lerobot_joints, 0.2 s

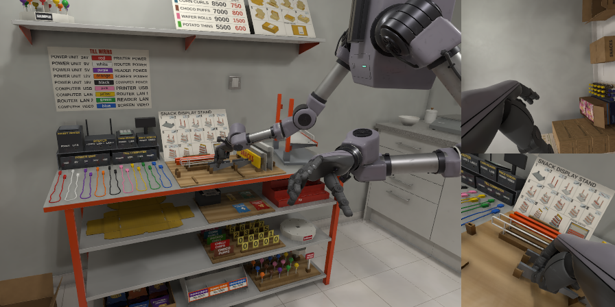R joints 24 6 45 -29 -43 80, 597 -400 51, 20 12 -97, 50 -87 0, 0, tips 14 41 124, 21 54 125, 5 53 125, -11 40 59, -27 38 54. L joints -48 11 128 -70 -54 31, 235 436 275, 5 86 -51, -98 -6 -21, 96, tips 15 12 123, 26 -105 124, 5 -106 125, -16 -106 122, -40 -102 103. Torso joints 637. Base. Camera 349 1022 555, 12 -95 -29, -99 -13 2
{"right_j1.pos": 24.1, "right_j2.pos": 6.4, "right_j3.pos": 45.4, "right_j4.pos": -28.6, "right_j5.pos": -43.0, "right_j6.pos": 80.0, "right_grip.pos": 0, "right_thumb_x.pos": 14.5, "right_thumb_y.pos": 41.3, "right_thumb_z.pos": 123.5, "right_index_x.pos": 21.0, "right_index_y.pos": 53.7, "right_index_z.pos": 125.3, "right_middle_x.pos": 5.0, "right_middle_y.pos": 53.5, "right_middle_z.pos": 124.8, "right_ring_x.pos": -11.5, "right_ring_y.pos": 40.2, "right_ring_z.pos": 59.1, "right_little_x.pos": -27.2, "right_little_y.pos": 37.8, "right_little_z.pos": 54.0, "left_j1.pos": -47.8, "left_j2.pos": 11.1, "left_j3.pos": 127.9, "left_j4.pos": -69.7, "left_j5.pos": -54.5, "left_j6.pos": 31.1, "left_grip.pos": 100, "left_thumb_x.pos": 15.1, "left_thumb_y.pos": 12.0, "left_thumb_z.pos": 123.1, "left_index_x.pos": 25.9, "left_index_y.pos": -105.4, "left_index_z.pos": 124.4, "left_middle_x.pos": 5.0, "left_middle_y.pos": -106.2, "left_middle_z.pos": 125.3, "left_ring_x.pos": -16.1, "left_ring_y.pos": -106.3, "left_ring_z.pos": 121.7, "left_little_x.pos": -39.7, "left_little_y.pos": -102.0, "left_little_z.pos": 103.2, "t1.pos": 637.3, "forward.pos": 0.0, "left.pos": 0.0, "turn_left.pos": 0.0}

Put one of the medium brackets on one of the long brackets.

{"right_j1.pos": 24.0, "right_j2.pos": 6.4, "right_j3.pos": 45.8, "right_j4.pos": -28.3, "right_j5.pos": -43.4, "right_j6.pos": 79.7, "right_grip.pos": 0, "right_thumb_x.pos": 22.1, "right_thumb_y.pos": 82.3, "right_thumb_z.pos": 97.1, "right_index_x.pos": 19.0, "right_index_y.pos": 29.9, "right_index_z.pos": 112.4, "right_middle_x.pos": 5.0, "right_middle_y.pos": 33.1, "right_middle_z.pos": 111.8, "right_ring_x.pos": -11.4, "right_ring_y.pos": 41.1, "right_ring_z.pos": 57.4, "right_little_x.pos": -27.2, "right_little_y.pos": 38.8, "right_little_z.pos": 52.5, "left_j1.pos": -47.9, "left_j2.pos": 11.0, "left_j3.pos": 127.9, "left_j4.pos": -69.8, "left_j5.pos": -54.4, "left_j6.pos": 31.2, "left_grip.pos": 100, "left_thumb_x.pos": 15.0, "left_thumb_y.pos": 12.0, "left_thumb_z.pos": 123.1, "left_index_x.pos": 25.9, "left_index_y.pos": -105.4, "left_index_z.pos": 124.4, "left_middle_x.pos": 5.0, "left_middle_y.pos": -106.2, "left_middle_z.pos": 125.3, "left_ring_x.pos": -16.1, "left_ring_y.pos": -106.3, "left_ring_z.pos": 121.7, "left_little_x.pos": -39.7, "left_little_y.pos": -102.0, "left_little_z.pos": 103.2, "t1.pos": 637.3, "forward.pos": 0.0, "left.pos": 0.0, "turn_left.pos": 0.0}
